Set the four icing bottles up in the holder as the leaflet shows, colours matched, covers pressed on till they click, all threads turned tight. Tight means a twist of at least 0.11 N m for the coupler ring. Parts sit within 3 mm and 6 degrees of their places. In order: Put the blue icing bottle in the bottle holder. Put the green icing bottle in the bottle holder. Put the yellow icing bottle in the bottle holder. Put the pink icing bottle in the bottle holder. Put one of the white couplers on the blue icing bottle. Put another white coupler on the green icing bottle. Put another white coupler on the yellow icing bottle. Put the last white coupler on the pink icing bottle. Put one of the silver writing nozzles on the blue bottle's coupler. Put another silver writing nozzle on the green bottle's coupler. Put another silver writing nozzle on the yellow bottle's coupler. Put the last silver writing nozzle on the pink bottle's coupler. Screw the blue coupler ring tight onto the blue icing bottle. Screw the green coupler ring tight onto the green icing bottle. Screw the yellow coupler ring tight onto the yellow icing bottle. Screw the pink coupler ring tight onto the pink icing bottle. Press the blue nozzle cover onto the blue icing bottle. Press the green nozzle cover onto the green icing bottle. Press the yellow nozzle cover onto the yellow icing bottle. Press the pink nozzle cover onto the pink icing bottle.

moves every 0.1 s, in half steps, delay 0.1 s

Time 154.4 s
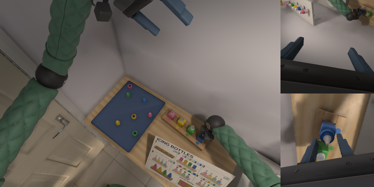C560 R583761318500600500483500402046e599647207 L513565330572567481452568556110e399629346

R466440507500394500503e498486518
R450462509497394499500e496498529
R430480514499392498500e494500545
R413492519500392500500e492500557
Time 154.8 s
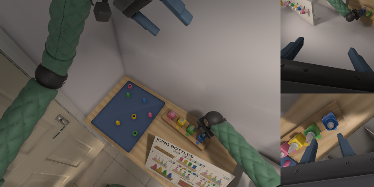C560 R575751320501600500555500416049e599643206 L513565329572567481452568556110e399629346

R403496521500392500500e489500566
R402496519500396500500
R397496521500392500500
R400498518500394500500e483504573
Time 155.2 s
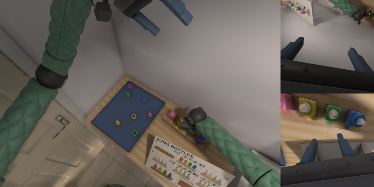C560 R556750325501600500598499478049e598642215 L513565330572567481452568556110e399629346

R397502517500392500500e480500581
R400506518500394500500
R399512516500396500500
R399518511498402501500
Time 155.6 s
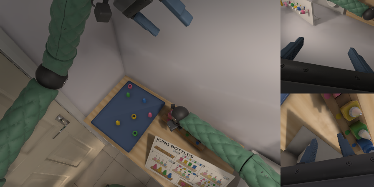C560 R535752329501600501585499552049e594642228 L513565330572567481452568556110e399629346

R396528508498406501500e465512591
R397534506500414500500e462512590
R396540504500418500500
R399548501500422500500
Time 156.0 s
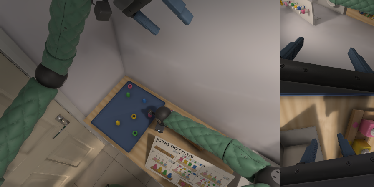C560 R514759331501600500535500594049e589643245 L513565330572567481452568556110e399629346

R399548501500424500500
R400552498500424500500e448526587
R400550498500424500500
R402550497500424500500
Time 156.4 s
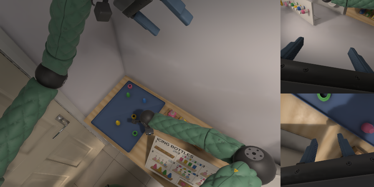C560 R494770331501600500481500598049e579649261 L513565330572567481452568556110e399629346

R406548496500428500500
R418540500501438502500e444524567
R433532498500450500500
R454522499500466500500
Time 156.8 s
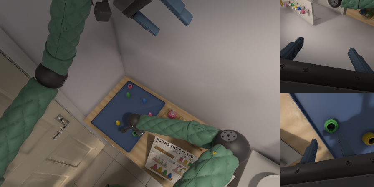C560 R477779331500600500437500578049e568654277 L513565330572567481452568556110e399629346

R471510498500480500500
R488502496
R495498498
R499498498500500500500
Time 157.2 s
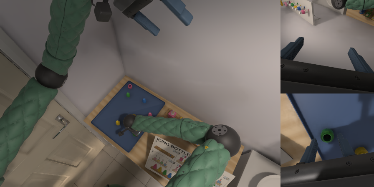C560 R472782331501600500427500569049e563655282 L514565329572567481452568556110e400629346

hold
hold
hold
hold
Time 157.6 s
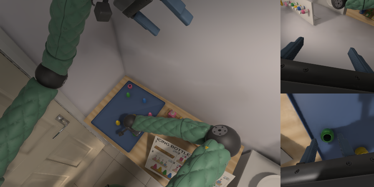C560 R472782331500600500427500569049e563655282 L513565330572567481452568556110e399629346

hold
R501496497
hold
hold
R497498497
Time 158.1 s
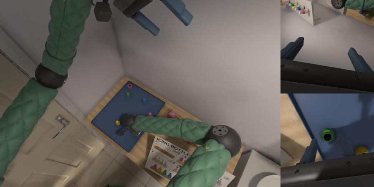C560 R472782331500600500427500569049e563655282 L513565330572567481452568556110e400629346

hold
Re490492513
Re479468528
Re473456534
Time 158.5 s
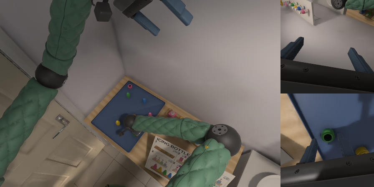C560 R472782331500600500427500569049e563654282 L513565330572567481452568556110e399629346

R496496500e466450539
Re468460534
R497496499e480476521
Re489494511
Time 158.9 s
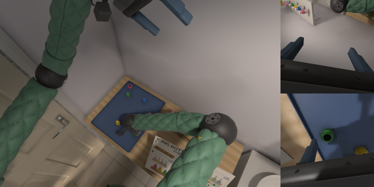C560 R472782331500600500427500569049e557644289 L513565330572567481452568556110e399629346

hold
hold
hold
hold
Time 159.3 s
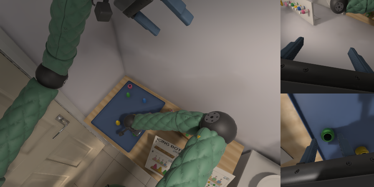C560 R472782331500600500427500569049e556642290 L514565329572567481452568556110e400629345

R497516497e504540494
R497532499e511568485
R499536496e512570482
R499526498e505550490
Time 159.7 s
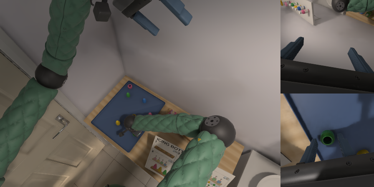C560 R472786331500600500427501569049e557648288 L513565330572567481452568556110e400629345

R499516498e500532496
Re496516501
hold
R496494500502500499475
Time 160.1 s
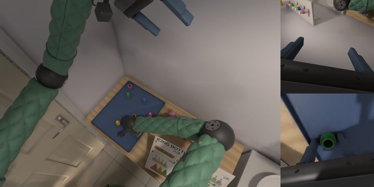C560 R472790331500600500427500569049e559654287 L514565330572567481452568556110e400629345

hold
R497498497500500500500
hold
R499494498
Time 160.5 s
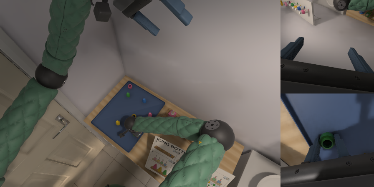C560 R472790331500600500427500569035e558654287 L513565330572567481452568556110e400629345

R499476498e512510487
R502456499e526510473
R526434501e540486461
R551420504
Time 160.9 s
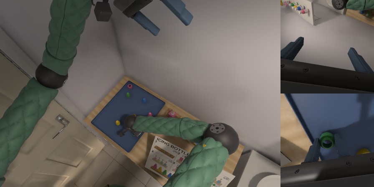C560 R473784331500600500427500569035e562655284 L513565330572567481452568556110e400629345

R575418510
R588426511
R595436512
R598436513e545458439
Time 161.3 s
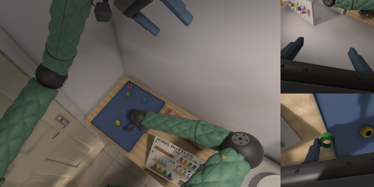C560 R489768333500600500427500569035e572645272 L514565329572567481452568556110e400629345

R597438512e538462442
R601438510e538466438
R601448506e534478439
R607452503e535484435
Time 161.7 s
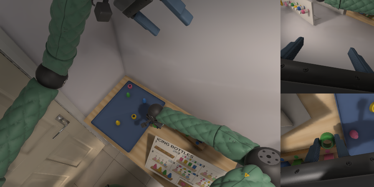C560 R510756336500600500427500569035e582636258 L513565330572567481452568556110e399629346

R609462498e533510431
R612472495e534526427
R616484489e527524436
R613488488e520508447
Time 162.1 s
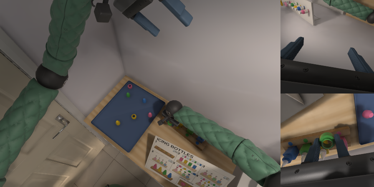C560 R534750336500600500427500569035e590636240 L514565330572567481452568556110e400629345

R613496486e517508450 L493500498
R610496485e513508461
R597502486e508510476
R579508488
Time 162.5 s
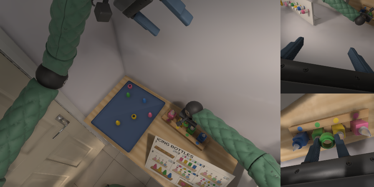C560 R558749333500600500427500569035e595637227 L513565330572567481452568556110e399629346

R553514492
R528514495
R509508496
hold
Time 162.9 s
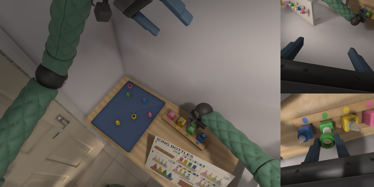C560 R568753332500600500427500569035e596638222 L513565330572567481452568556110e399629346

hold
hold
hold
R497508499
R498524501
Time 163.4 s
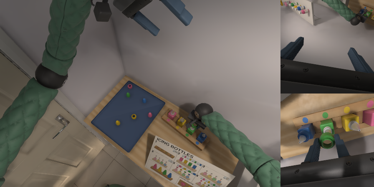C560 R568753332500600500427500569035e596638222 L513565330572567481452568556110e399629346

R497536499
R496540500
R497534497500504500500
R497524499500508500500
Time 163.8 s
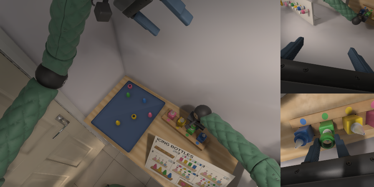C560 R568760332500600500427500569035e595641225 L513565330572567481452568556110e399629346

R497514497502514499500e492508529
R497508497502518499500e494506522
R497504499500522500500
R499504498500522500500
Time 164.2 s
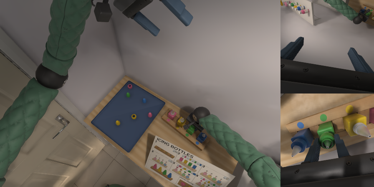C560 R568765332500600501434500575035e595642227 L513565330572567481452568556110e399629346

R497506497500518500500
R497504497500514500500
R497500499500508500500
hold
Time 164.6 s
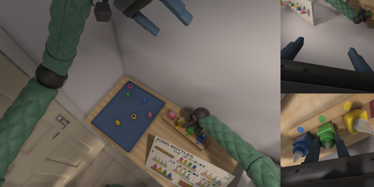C560 R568766332500600500445500583035e595643227 L513565330572567481452568556110e399629346

hold
R497498499500524500500
R497498499500550500500
R497498497500576500500e495506519
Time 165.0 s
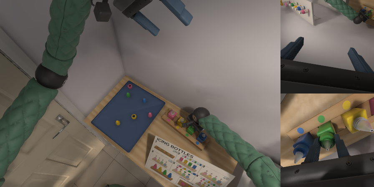C560 R568766332500600500451500587035e595643227 L513565330572567481452568556110e399629346

R497498497500594500500
R497498499500604500500
R499498498500606500500e495512515
R499498496502604499500
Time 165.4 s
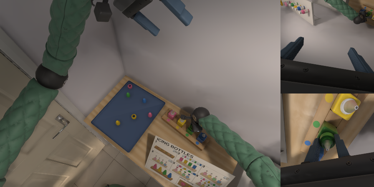C560 R568766332500600500512500599035e595644227 L513565330572567481452568556110e399629346

R499498496502604499500e495504519
R497498497500604500500
R497498499500604500500
R497498497500606500500
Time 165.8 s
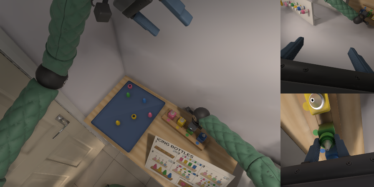C560 R568766332500600500576500565035e595644227 L513565330572567481452568556110e399630346

R497498497500604500500e495510515
R497498497500602500500
R497498497500604500500e494506522
R497498497500606500500
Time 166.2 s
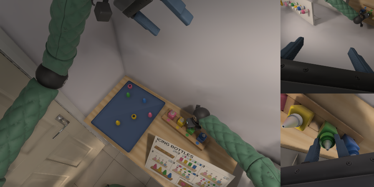C560 R568766332500600500600500496035e595645226 L514565330572567481452568556110e399629346

R497498497500606500500
R497498497500606500500
R497498497500604500500e494508522
R497498497500604500500
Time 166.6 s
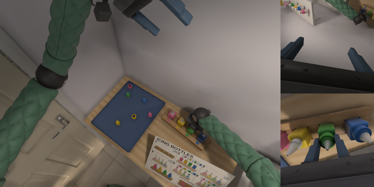C560 R568767332500600501569500428035e595645226 L513565330572567481452568556110e399629346

R497498499500606500500
R497498497500604500500e495512515
R497498497500600500500
R497498497500590500500e494508522
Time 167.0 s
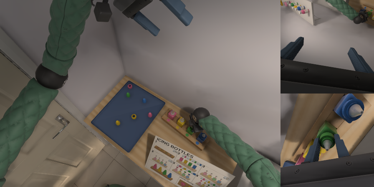C560 R568767332500600500502500400035e595646226 L513565330572567481452568556110e399629346

R497498499500574500500
R497498499500554500500
R497498499500536500511
R497498497500518500500
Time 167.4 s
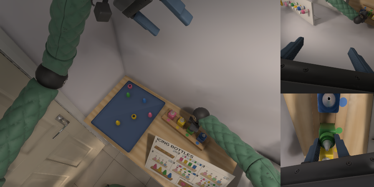C560 R568767332500600500449500414035e595646226 L513565330572567481452568556110e399629346

hold
hold
R497494499500496500500
R497496499500476500500
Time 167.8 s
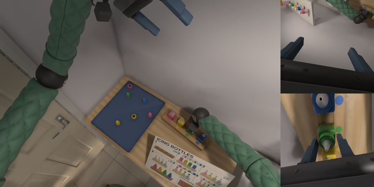C560 R568767332500600500443500418046e595646226 L513565330572567481452568556110e399629346

R497496499500452500500
R497496499500422500500e495500519
R499496498500400500500
R497496499500386500500
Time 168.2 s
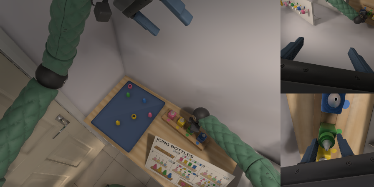C560 R568767332500600500471500404046e595646226 L513565330572567481452568556110e399629346

R497496497500386500500e494502522
R497496497500386500500
R497496499500386500500
R497496499500386500500e494506522
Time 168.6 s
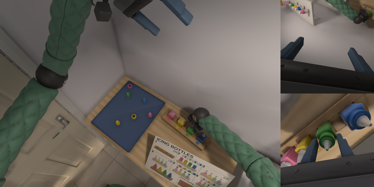C560 R568767332500600500550500413046e595645226 L513565330572567481452568556110e399629346

R497496499502386499500
R497496499502386499500
R499496496499386498500e494504522
R497494497499388498500
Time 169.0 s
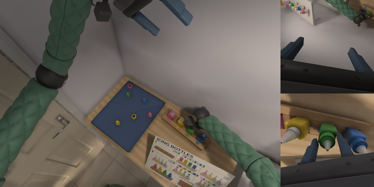C560 R568767332500600500598500478046e595645226 L513565330572567481452568556110e399629346

R497496499500388500500
R497498497500386500500e495504519
R497496497500386500500
R497494499500384500500
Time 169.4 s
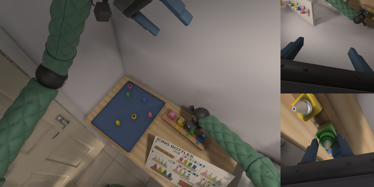C560 R568767332500600500584500555046e595644227 L513565330572567481452568556110e399629346

R499496498500388500500e494502522
R497496499500388500500
R497496499499390498500
R497496497499402498500
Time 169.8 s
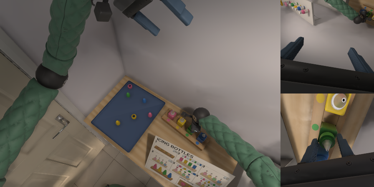C560 R568767332500600500517500599046e595643227 L513565329572567481452568556110e399629346

R497496497500422500500e494504522
R497496497500448500500
R497496499500466500478
R497496497500482500500
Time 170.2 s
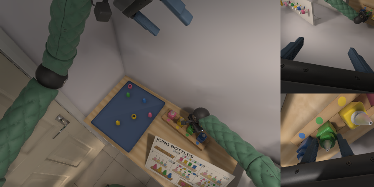C560 R568767332500600500461500592046e595643228 L513565330572567481452568556110e399629346

R499496498500492500500
hold
hold
hold
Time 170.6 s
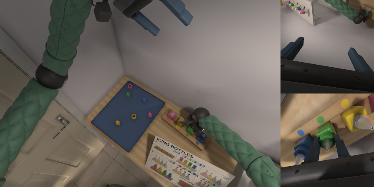C560 R568767332500600500453500588035e595643227 L513565330572567481452568556110e399629346

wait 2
R497496497500524500500
R497496497500550500500
R497496497500580500500e494508522
R497496499500600500500
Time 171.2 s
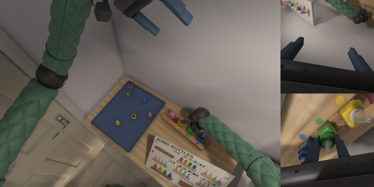C560 R568767332500600500474500597035e595644227 L513565330572567481452568556110e399629346

R497498499500612500500
R497498497500614500500e495512515
R497498497500612500500
R497498497500614500500
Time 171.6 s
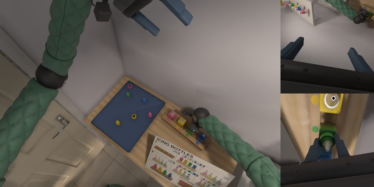C560 R568767332500600500551500586035e595644227 L513565330572567481452568556110e399629346

R497496497500614500500e495508519
R497496497500614500500
R497498499500614500500
R497498499500616500500e494512517
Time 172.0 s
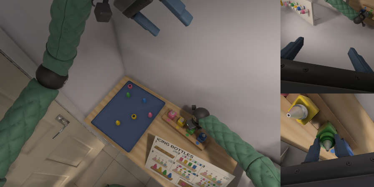C560 R568767332500600500598500521035e595644227 L513565330572567481452568556110e399630346

R497498497500614500500
R497496497500614500500e495508515
R497496497500614500500
R497498497500612500500e494508522
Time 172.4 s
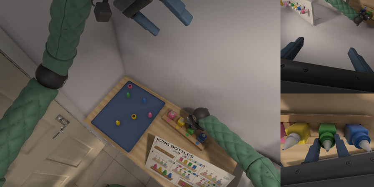C560 R568767332500600500582500443035e595645226 L513565330572567481452568556110e399629346

R497498497500614500500
R497496497500616500500
R497498497500612500500e495514515
R497498499500610500500
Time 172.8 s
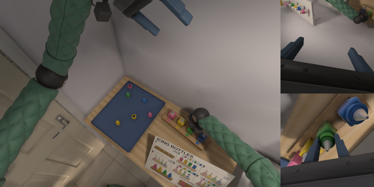C560 R568767332500600500514500401035e595646226 L513565330572567481452568556110e399629346

R497496499500596500500e494508522
R497496499500576500500
R497496499500554500500
R497496497500536500511
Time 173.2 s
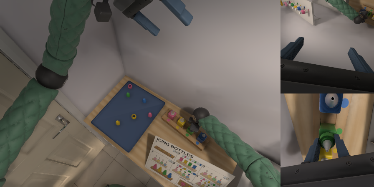C560 R568767332500600500453500412035e595646226 L513565330572567481452568556110e399629346

R497496497500520500500
hold
hold
R499496498500496500500
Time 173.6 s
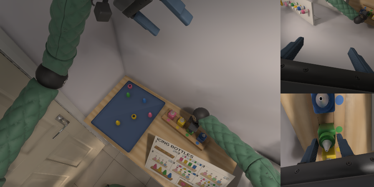C560 R568767332500600500443500418046e595647226 L513565330572567481452568556110e399629346

R499496498500476500500
R497496499500452500500e494502522
R497496499502422499500
R497496499502400499500
